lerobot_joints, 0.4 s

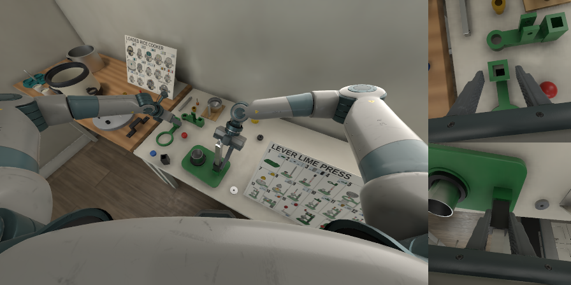R joints 77 26 -104 107 -73 63 102, 393 -7 94, -49 29 -82, -51 -86 0, 31. L joints 75 49 -103 99 -121 44 35, 675 260 51, 40 -21 -89, -47 -88 0, 62. Torso joints 773. Base. Camera 126 4 704, 53 2 -85, 4 -100 0
{"right_j1.pos": 76.5, "right_j2.pos": 26.2, "right_j3.pos": -104.4, "right_j4.pos": 107.2, "right_j5.pos": -73.2, "right_j6.pos": 63.0, "right_j7.pos": 102.3, "right_grip.pos": 24, "left_j1.pos": 74.9, "left_j2.pos": 49.3, "left_j3.pos": -103.5, "left_j4.pos": 99.0, "left_j5.pos": -121.4, "left_j6.pos": 44.0, "left_j7.pos": 35.5, "left_grip.pos": 48, "t1.pos": 773.2, "forward.pos": 0.0, "left.pos": 0.0, "turn_left.pos": 0.0}

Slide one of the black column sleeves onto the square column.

{"right_j1.pos": 76.2, "right_j2.pos": 26.2, "right_j3.pos": -104.6, "right_j4.pos": 106.9, "right_j5.pos": -73.6, "right_j6.pos": 62.8, "right_j7.pos": 102.1, "right_grip.pos": 16, "left_j1.pos": 74.1, "left_j2.pos": 48.4, "left_j3.pos": -103.4, "left_j4.pos": 97.5, "left_j5.pos": -121.9, "left_j6.pos": 43.3, "left_j7.pos": 35.4, "left_grip.pos": 48, "t1.pos": 773.1, "forward.pos": 0.0, "left.pos": 0.0, "turn_left.pos": 0.0}
